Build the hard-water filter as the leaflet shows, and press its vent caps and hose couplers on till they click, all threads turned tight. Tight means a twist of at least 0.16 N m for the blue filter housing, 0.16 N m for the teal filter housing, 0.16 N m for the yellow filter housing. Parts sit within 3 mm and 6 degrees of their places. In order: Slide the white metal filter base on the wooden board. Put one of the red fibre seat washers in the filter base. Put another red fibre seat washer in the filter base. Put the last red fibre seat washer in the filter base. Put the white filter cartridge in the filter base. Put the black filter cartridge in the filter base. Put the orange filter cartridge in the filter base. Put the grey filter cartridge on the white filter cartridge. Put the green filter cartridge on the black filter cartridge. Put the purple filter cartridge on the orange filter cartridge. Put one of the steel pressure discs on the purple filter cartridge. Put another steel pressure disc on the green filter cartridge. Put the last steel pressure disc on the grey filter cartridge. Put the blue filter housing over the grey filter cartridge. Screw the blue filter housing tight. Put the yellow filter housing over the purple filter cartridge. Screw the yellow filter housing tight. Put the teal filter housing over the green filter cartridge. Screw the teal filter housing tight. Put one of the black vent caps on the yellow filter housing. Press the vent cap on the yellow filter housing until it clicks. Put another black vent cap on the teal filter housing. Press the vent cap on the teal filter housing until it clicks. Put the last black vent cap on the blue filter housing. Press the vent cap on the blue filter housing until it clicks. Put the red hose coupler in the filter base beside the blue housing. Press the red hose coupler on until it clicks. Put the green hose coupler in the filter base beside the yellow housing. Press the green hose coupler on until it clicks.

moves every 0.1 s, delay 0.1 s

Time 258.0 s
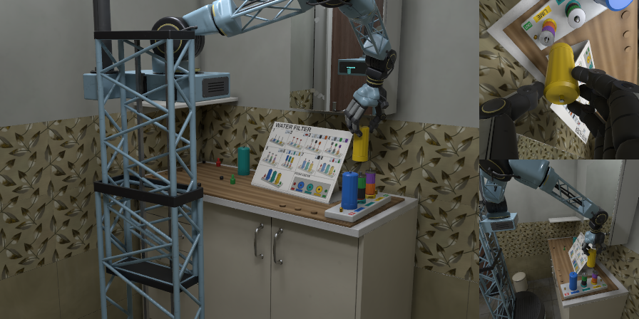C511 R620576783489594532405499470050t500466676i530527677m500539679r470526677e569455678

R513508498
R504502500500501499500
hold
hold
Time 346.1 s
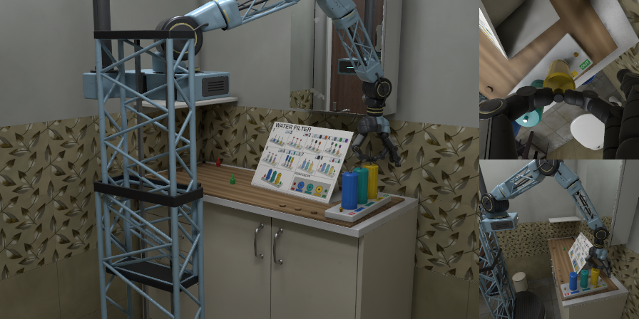C511 R627607784499600507599500510012t500481657i530595676m500516659r470594676e564447746

R499506500
hold
hold
hold
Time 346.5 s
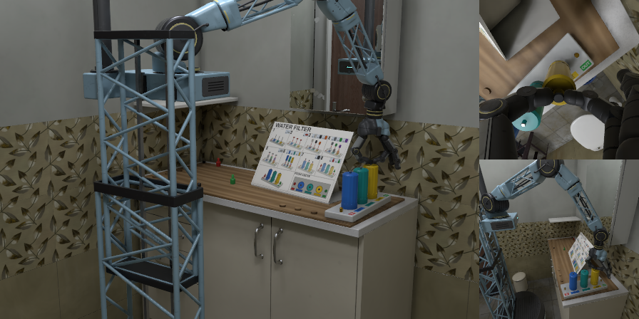C511 R627609784499600507599500510012t500481657i530595676m500516659r470594676e565449746

R500501500t500503499m500495498
Rt500500499m500499500
Rt500499500m500501500
Rt500499500
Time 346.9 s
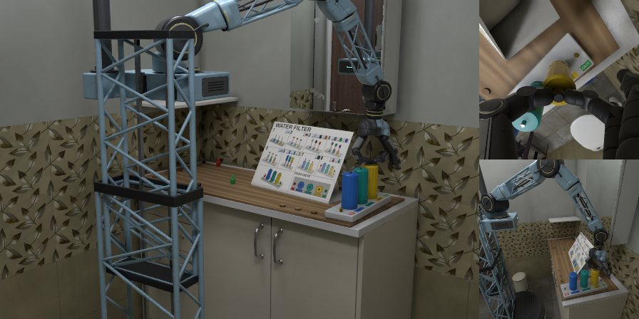C511 R627610784499600507599500510013t500481658i530595676m500516660r470594676e565449746

Rt500499500m500501499
Rt500498500i500502499r500502499
Rt500494500i500504498m500505500r500504498
Rt500492500i500515492m500508500r500514493
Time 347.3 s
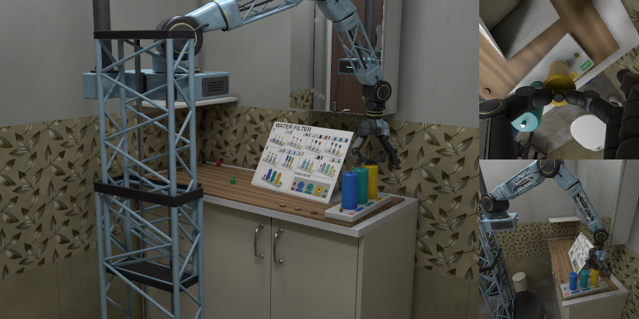C511 R627610784499600507599500510016t500479657i530596676m500518660r470594676e565449746

Rt500495500i500520489m500506500r500522488
Ri500519488m500503500r500520488
R499499500i500514490r500515489
R497492500i500508493r500508493
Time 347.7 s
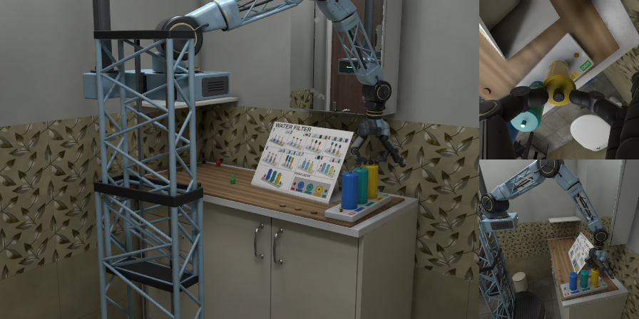C511 R627610784499600507599500510028t500473657i530615665m500525660r470615665e565449746

R493485500i500505495r500506495
R488489499i500505496
R486499499
R490507499
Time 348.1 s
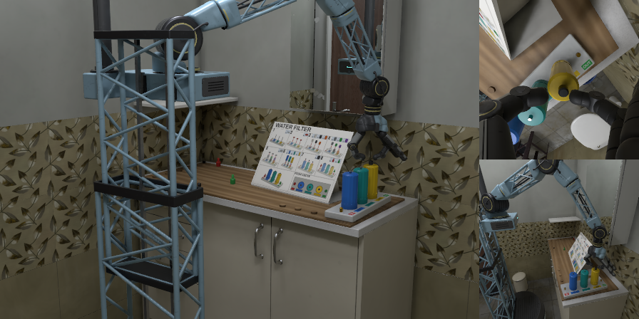C511 R625605784500600507599500510029t500472657i530621661m500525660r470625657e563445746

R498510500
R500512500m500501502
R500514500
R499517500m500503505
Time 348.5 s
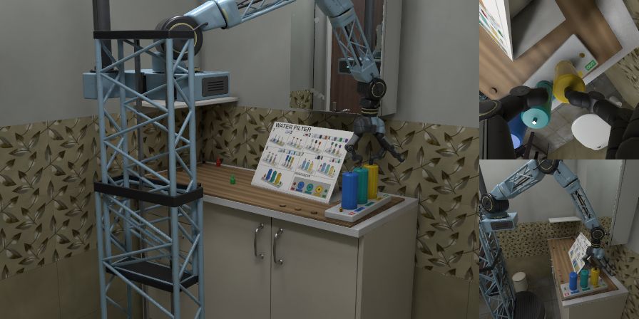C511 R623607784500600507599499510027t500472657i530625657m500523656r470625657e563445747

R498519499m500505507
R497518499m500507510
Rm500509513
Rm500510514
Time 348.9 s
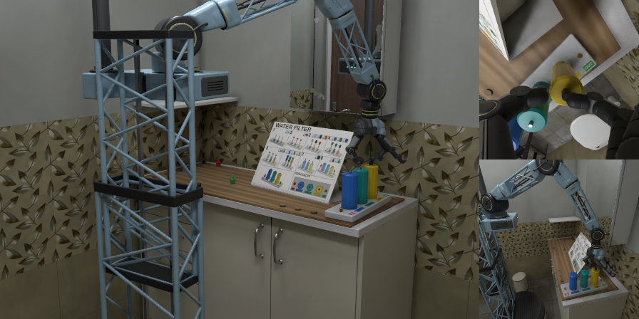C511 R624609784502600507599497510024t500473658i530625657m500520651r470625657e563447747

R495515499m500512516
R494508499m500514517
R493501499m500516517
R494496499
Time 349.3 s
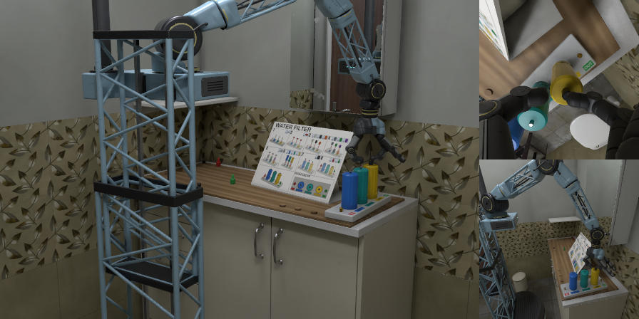C511 R624608784502600507599497510025t500473658i530625657m500521656r470625657e563445747

R496494499m500514511
R498496500
hold
Rm500506501
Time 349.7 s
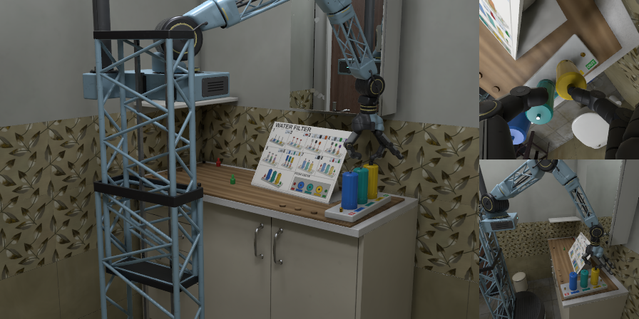C511 R622605783500600507599499510033t500473657i530625657m500529667r470625657e561442747

Rm500505500
Rm500503499
Rm500501498
R501501500m500500497
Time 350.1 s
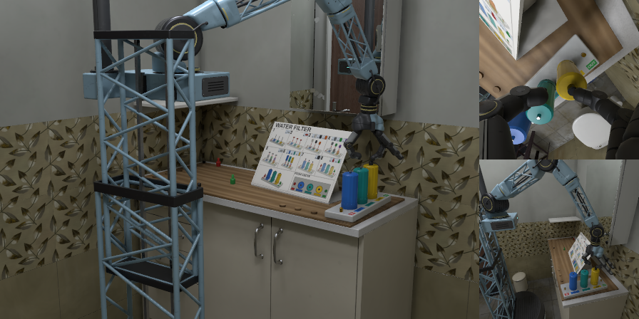C511 R622605783500600507599500510035t500472657i530625657m500531666r470625657e562442746

Rm500499497
Rm500496496
Rm500495497
hold
R498498500m500497499
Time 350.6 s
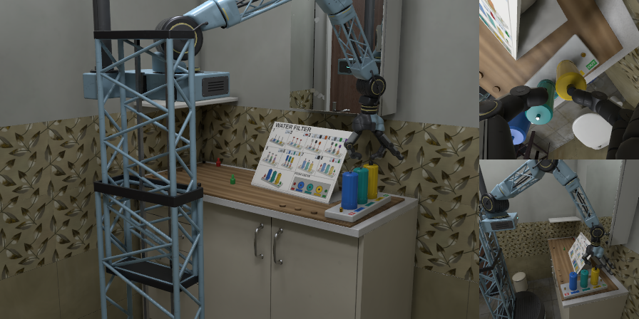C511 R622605783499600507599500510032t500472657i530625657m500528661r470625657e562443746

R494493501
R485490502500502500500
R470493503500504500500
R458496504500505500500
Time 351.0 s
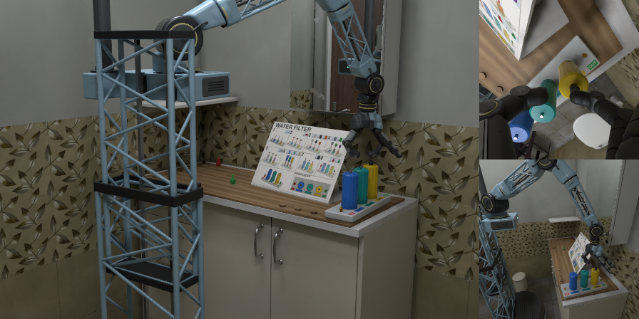C511 R619603784499600507600500509029t500473658i530625657m500525660r470625657e560440747

R449499505499506500500
R445500506499507500500
R443501506499507500500
R443502507499506500500
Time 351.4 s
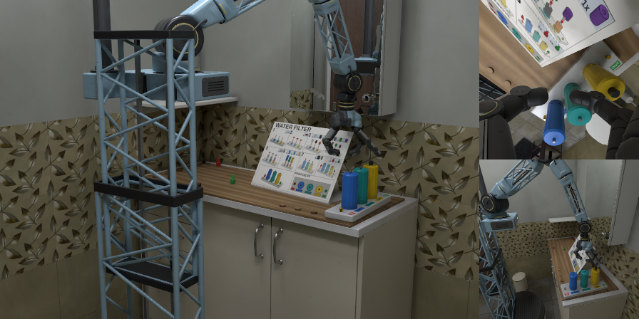C511 R599602786501600507600499500029t500473658i530625657m500525660r470625657e552431753

R444503508499506500500
R445505510499506500500
R447507515499504500500
R448511520499502501500
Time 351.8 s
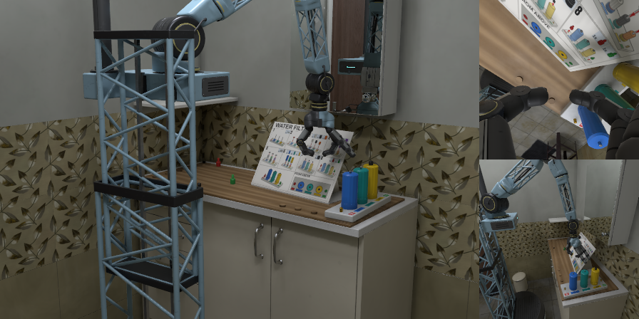C511 R575603789502600506600498491029t500473658i530625657m500525660r470625657e543425763

R450513525
R452514527499501501500
R452514527
R453514527
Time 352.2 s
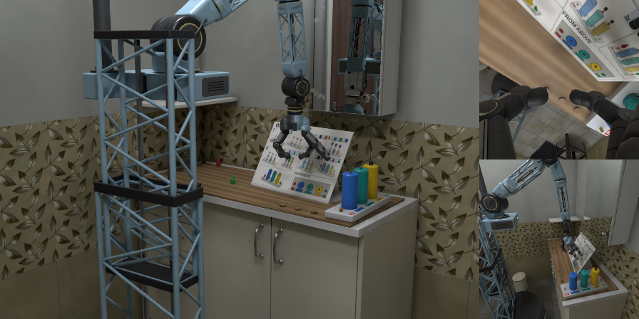C511 R554608799501600505599499488029t500473658i530625657m500525660r470625657e534427778

R453514527499500500500
R453514527
R452514529
R452515528500501500500
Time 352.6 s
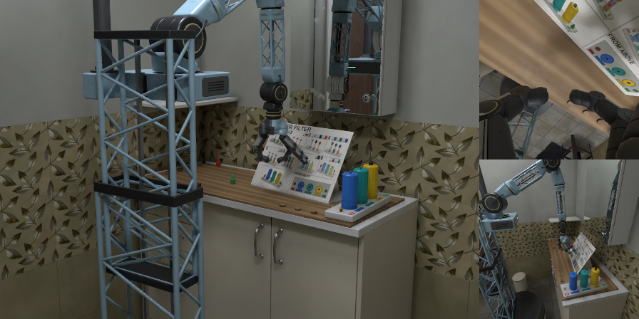C511 R534614811501600504599499488029t500473658i530625657m500525660r470625657e521431794

R453514527499501501500
R453514528
R452514528
R452514527500500500500
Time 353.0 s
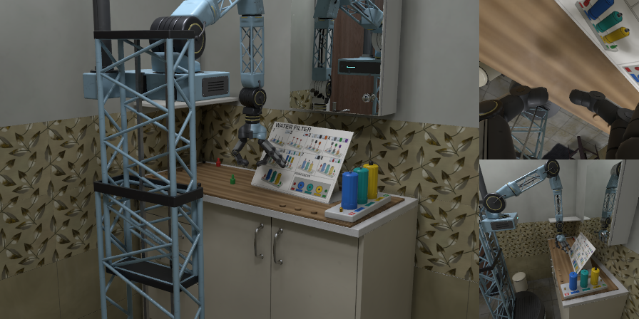C511 R513621823501600502599500487029t500473658i530625657m500525660r470625657e506437808

R453514527
R453514527499501500500
R453514528
R452514527
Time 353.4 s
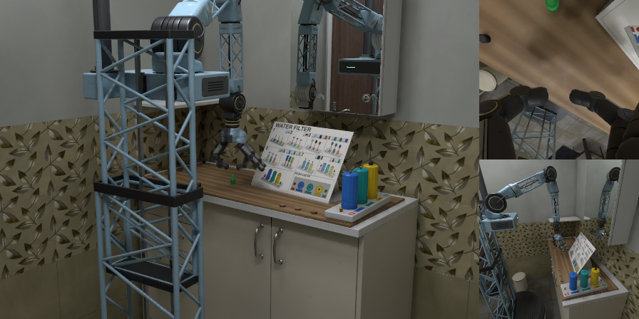C511 R493627835501600502599500486029t500473658i530625657m500525660r470625657e486443819

R453514527500500500500
R454515527
R455515527500500500500
R459515523499500500500e459518508
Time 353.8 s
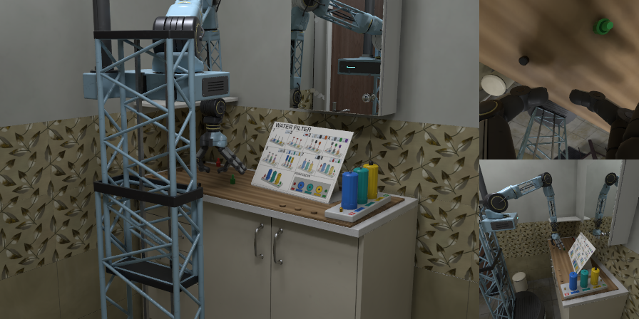C511 R473633847500600501599500485029t500473658i530625657m500525660r470625657e465450826

R470514517e471517506
R482512511e483513504
R492507505e494507502
Re500502501
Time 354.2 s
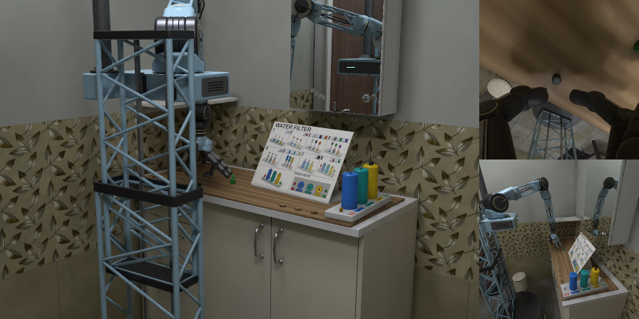C511 R459639854501600500599499485029t500473658i530625657m500525660r470625657e450457829

hold
hold
R501508500
R502516501500501501500
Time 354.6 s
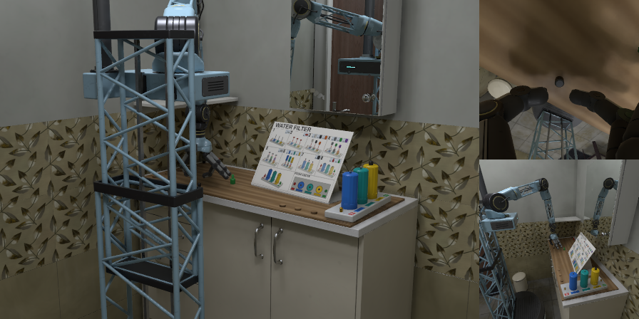C511 R459640855500600500599500485029t500473658i530625657m500525660r470625657e450458829

R502519501
R502516501
R501511500
R500508499
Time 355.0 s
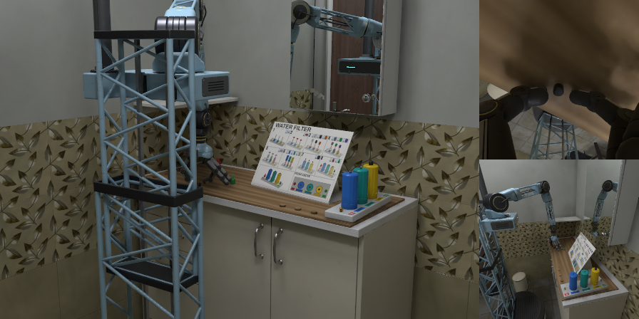C511 R459646855499600500599500484029t500473658i530625657m500525660r470625657e452464831

R500504500
hold
hold
hold
R500501500t500502500m500497500
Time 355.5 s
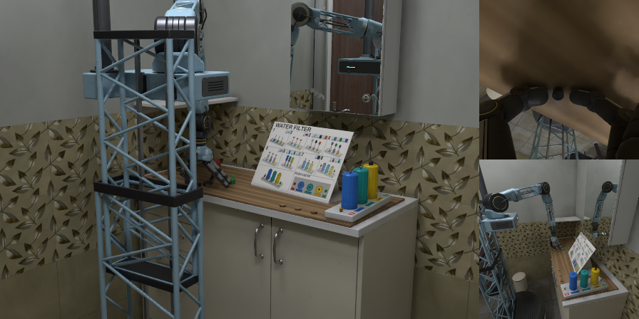C511 R459649855500600500599500484029t500473658i530625657m500525660r470625657e453466831

R500502500t500506500m500493500
Rt500509500m500490500
Rt500511500m500495500
Rt500508500m500495500
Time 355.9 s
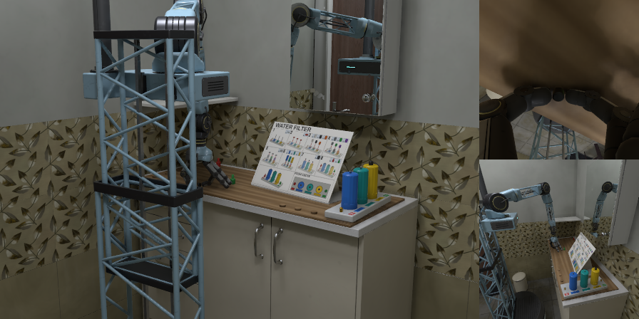C511 R459649855500600500599500484016t500479658i530625657m500518660r470625657e453467832

Rt500497500i500499501m500498499
Rt500497498i500496503m500493496r500498502
Rt500500497i500493506m500490494r500494505
Rt500503497i500493506r500491508
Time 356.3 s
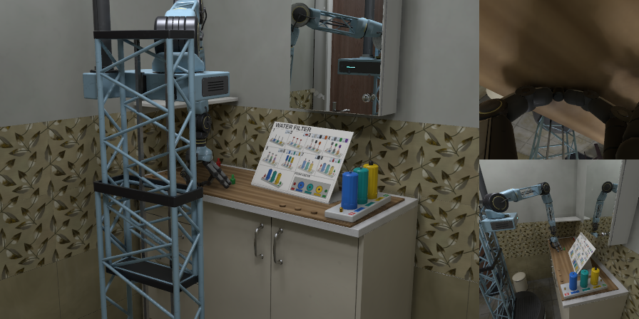C511 R459649855500600500599500484014t500479658i530622659m500515659r470624658e453467832

Rt500506497i500492506m500492497r500492507
Ri500492506r500492506
Ri500492506r500491507
R500500500i500492506m500492497r500492506
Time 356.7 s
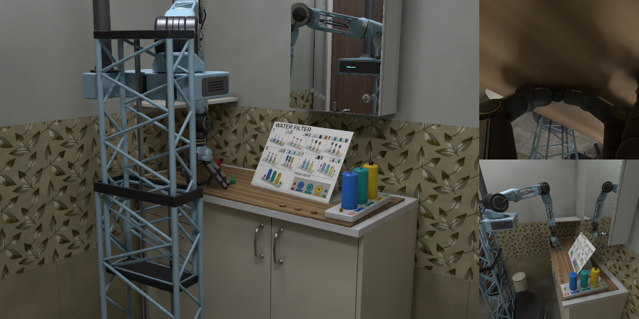C511 R459649855500600500599500484012t500479657i530617664m500514659r470616665e452467831

R502496498i500492505m500491496r500493505
R505490496i500492505
R516484490i500492505m500491496
R527481484t500505498i500492505r500498501
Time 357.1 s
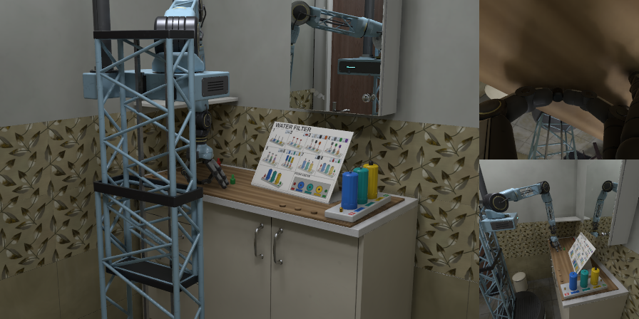C511 R461646854500600500599500485012t500479657i530608669m500514659r470609670e452465831

R536481478i500492505r500498501
R541482476i500493504r500497501
R544483474r500496502
R545484473r500495503
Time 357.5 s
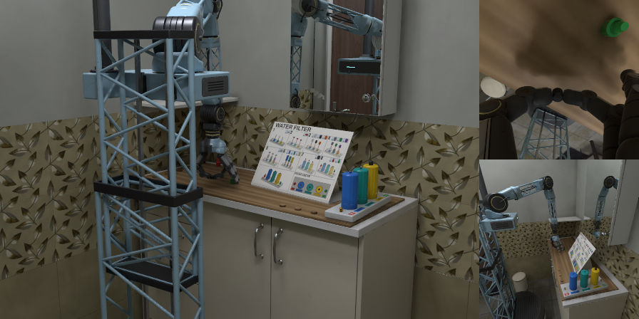C511 R477638845500600500599500484012t500479657i530599675m500514660r470605671e468456828

R545484473i500498500r500494503
R544485472500501500500
R544485473i500498501
R544485473i500498501r500497501
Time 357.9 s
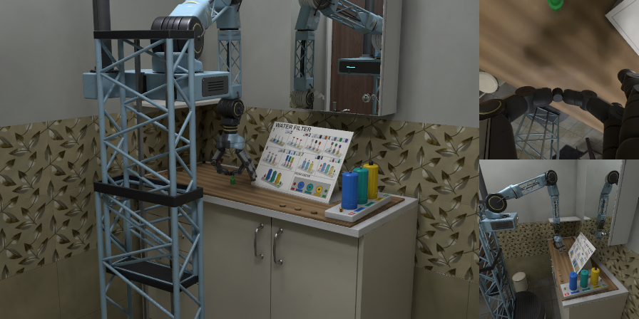C511 R496631833500600501599500484012t500479657i530596675m500514660r470599675e488448821

R545484473
R545484473r500497501
R544485473499501500500
R544485473
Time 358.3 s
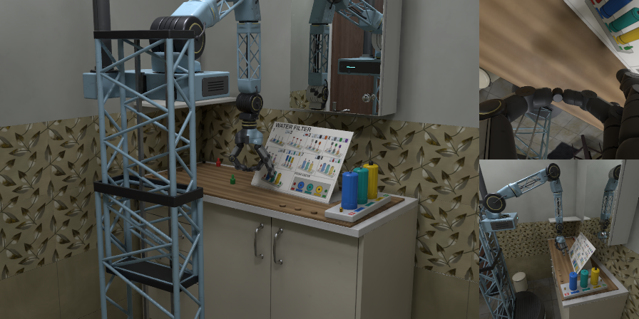C511 R515625822500600501599500484012t500479657i530595676m500514660r470595676e506442811

R544485473
R545484473
R545485473
R544484474
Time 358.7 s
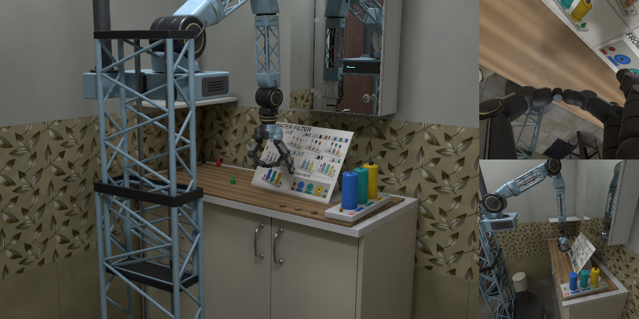C511 R534618810500600500599500483012t500479657i530595676m500514660r470595676e519436799

R544485474
R544484473500501499500
R545485473
R544485473
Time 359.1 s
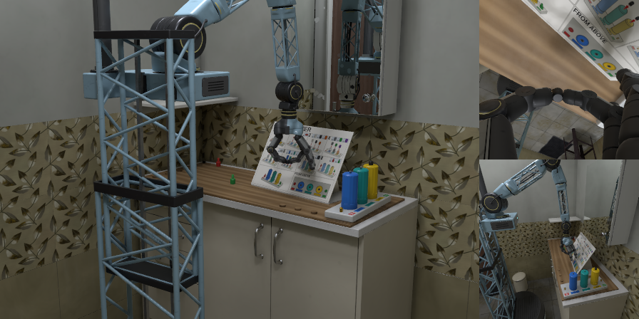C511 R553612798501600500598499482012t500479657i530595676m500514660r470595676e530430785

R545485473
R545484473
R544485473
R545485474500501500500
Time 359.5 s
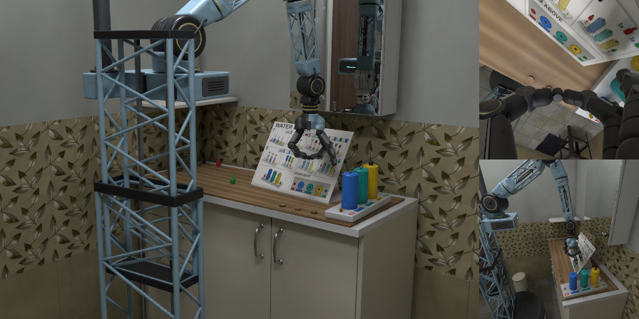C511 R572605787501600500598499482012t500479657i530595676m500514660r470595676e538426772

R545488475
R547491475500500500500
R548497476500499500500
R548502478
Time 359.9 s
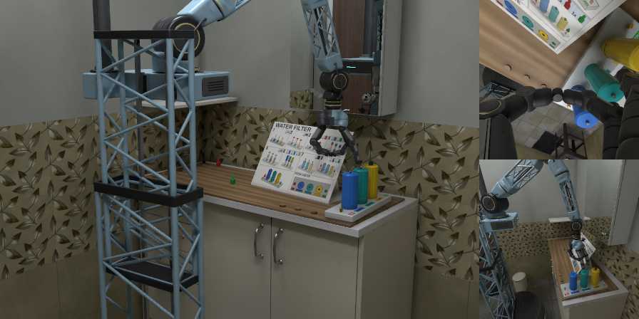C511 R591600776500600500598500482012t500479657i530595676m500514660r470595676e546425760

R547507480500498500500
R544509482
R535511486
R523512491501499500500
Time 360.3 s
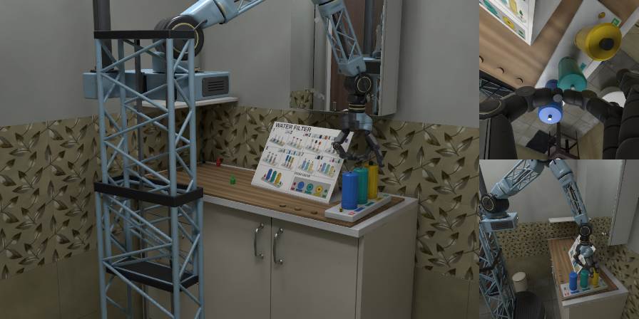C511 R610603768500600500599500484012t500479657i530595676m500514660r470595676e555433751

R510508496
hold
hold
hold
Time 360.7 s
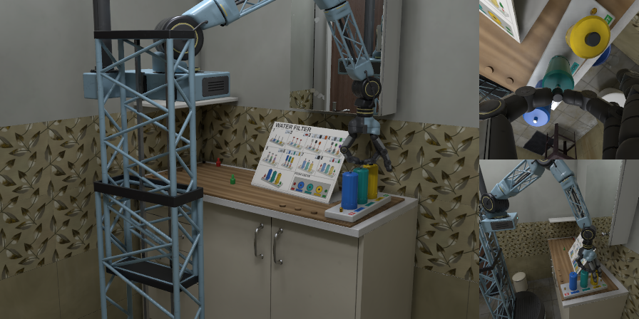C511 R615606766499600500599501485012t500479657i530595676m500514660r470595676e559438748

R501502501
R501504501
R501506501
R500506500e503505498
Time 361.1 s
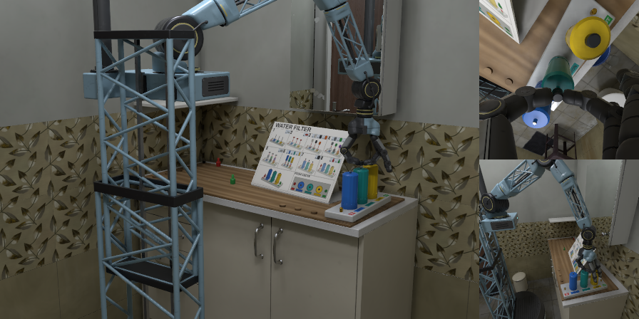C511 R615607766499600500599501485012t500479657i530595676m500514660r470595676e559438748

R500505500e502504498
R500504500e502503499
Re501502500
R499501500
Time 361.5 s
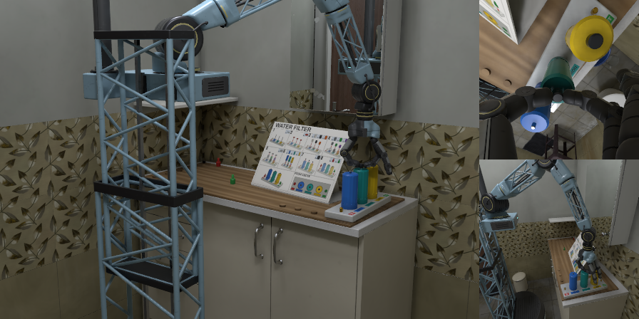C511 R615609766499600500599501485012t500479657i530595676m500514660r470595676e560440748

hold
R500500500
Rt500504499m500493496
Rt500501500m500497499
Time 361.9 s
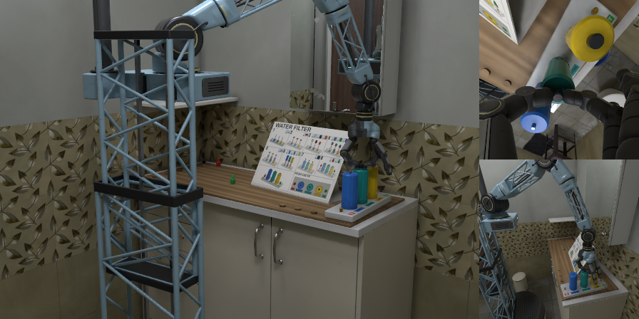C511 R615609766500600500599500485012t500479657i530595676m500514660r470595676e560440748

R500501500t500499500m500501500
hold
hold
Rt500499499m500501499
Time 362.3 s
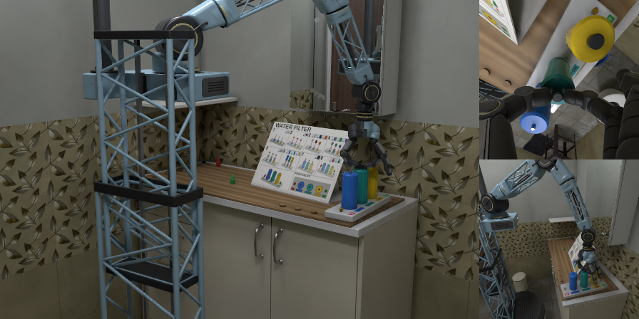C511 R615610766500600500599501485015t500478657i530595676m500516660r470595676e560441748

Rt500497500m500503500
Rt500492501i500510495m500509500r500510495
Ri500519490r500519489
Rt500496501i500523486r500520488
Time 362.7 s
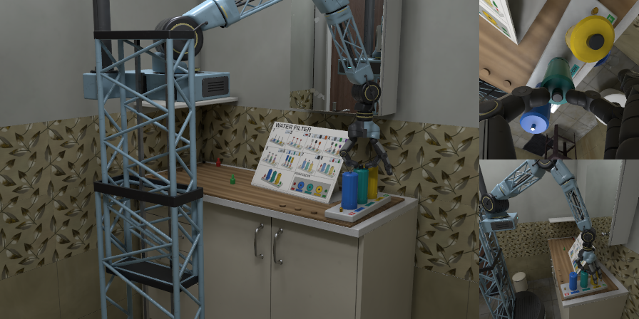C511 R615610766500600500599500485024t500474657i530600674m500521660r470600674e560441748

Rt500501500i500515490r500518488
R499499500i500509493r500511492
R497491500t500501500i500507494r500508494
R493484501i500505495
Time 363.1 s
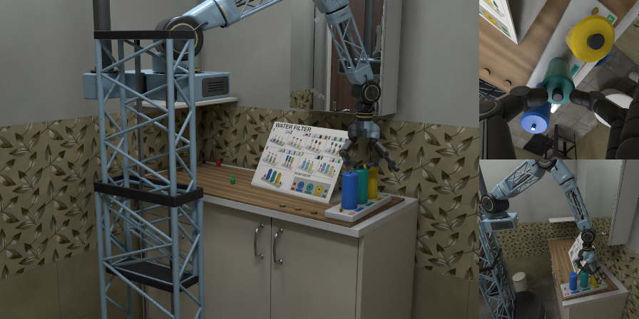C511 R615609766500600500599501485029t500473657i530620661m500525660r470621660e560440748

R488488501
R483499501i500504496r500501499
R490507501i500505496
R497510500
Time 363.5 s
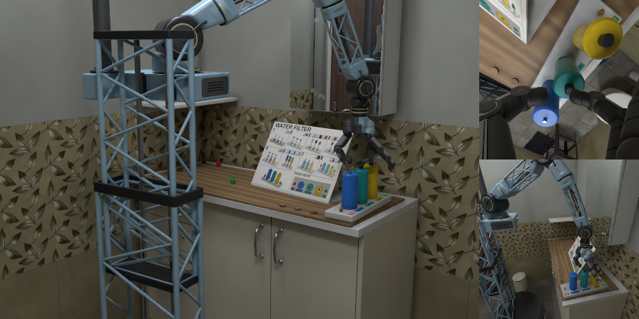C511 R609606767500600500599500485029t500473658i530620661m500525660r470624658e557436749

R500512500
R500514500i500501499m500502503
R500517500m500503505
R498519500m500504507
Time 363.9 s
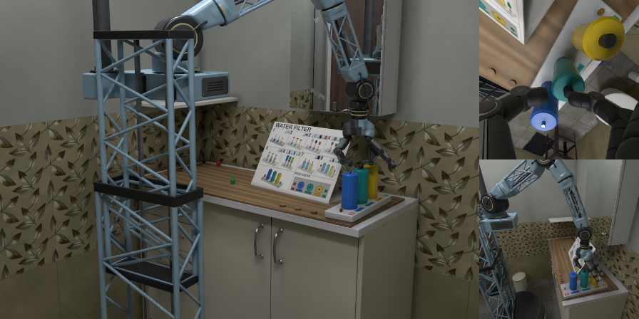C511 R611608767501600500599499485026t500473658i530625657m500522654r470624657e558437749

R497518500m500506510
Rm500508513
Rm500510515
R494514501m500512517
R493508501m500514518
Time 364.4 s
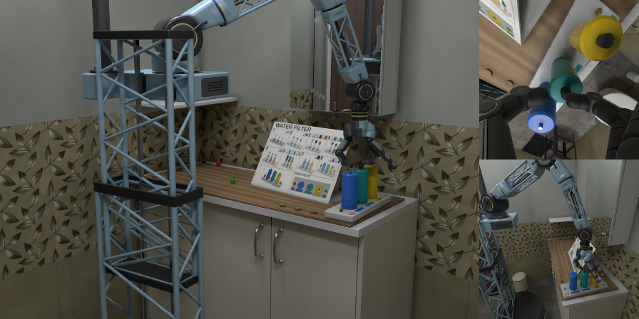C511 R612609767502600501599498485023t500473658i530624657m500519651r470624657e558438750

R493501501m500515518
R494496501m500515515
R496494500
R498497500m500512507
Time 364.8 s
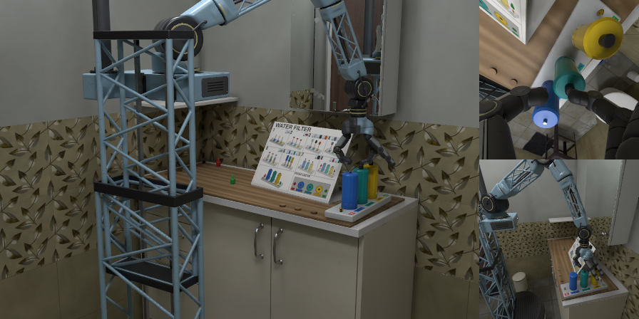C511 R610606767501600500599499485028t500473658i530624657m500524663r470624657e557435750

R500500500m500510504
Rm500507501
Rm500506500
Rm500504499
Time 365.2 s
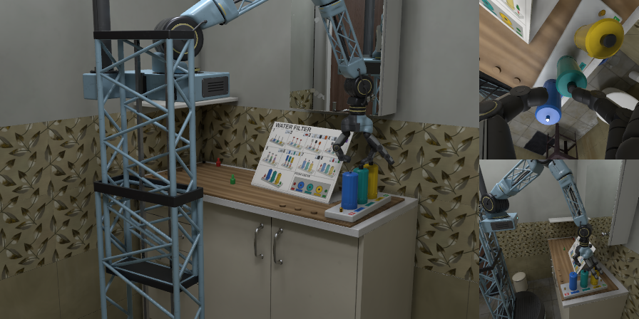C511 R609605767500600500599500485034t500472658i530624657m500530667r470624657e556434749

Rm500502498
R501501500500500500500m500500497
Rm500498497
Rm500494496
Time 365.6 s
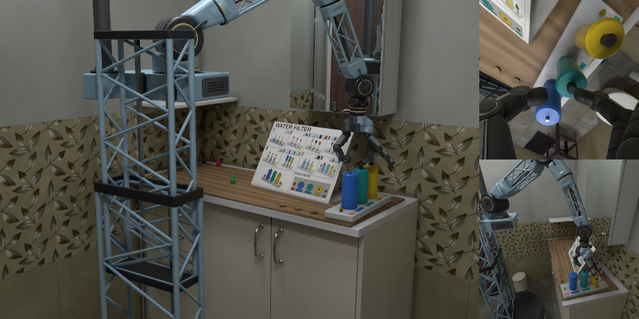C511 R609605767500600500599500485036t500472658i530624657m500532664r470624657e556434749

Rm500494497
R499500500t500499500m500497498
R497497501500498500500t500503500m500495499
R493492503499496500500m500495500
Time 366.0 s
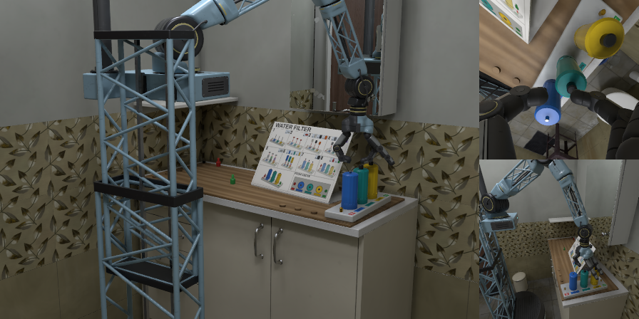C511 R609605767500600500599500485031t500472658i530624657m500526660r470624657e556434749

R485488506498492500500t500504500
R476487509498488500500t500500499m500498499
R469488512497485499500t500499500m500499500
R465489513496483499500
